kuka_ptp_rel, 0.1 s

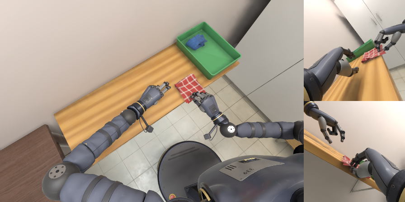R joints 9 39 -68 120 -73 -54 96, 436 -52 9, 78 23 -57, 55 17 82, 3, tips 16 39 123, 23 57 125, 6 56 125, -10 40 65, -21 39 59. L joints 73 59 -112 106 49 24 17, 494 96 47, 32 -63 -71, -32 64 -70, 41, tips 14 -36 125, 21 -90 125, 4 -93 125, -10 -40 66, -21 -39 59. Torso joints 638. Base. Camera 228 238 751, 33 -10 -94, -32 -95 -1

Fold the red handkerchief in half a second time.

R: GRIP(0.0)
R: SET_thumb({thumb_x 0.5, thumb_y 5.3, thumb_z -1.7})
R: SET_index({index_x -0.5, index_y -2.6, index_z -0.6})
R: SET_middle({middle_x -0.5, middle_y -2.3, middle_z -1.1})
R: SET_ring({ring_x 0.0, ring_y 0.0, ring_z -1.4})
R: SET_little({little_x 0.2, little_y 0.0, little_z -2.2})
L: GRIP(41.4)
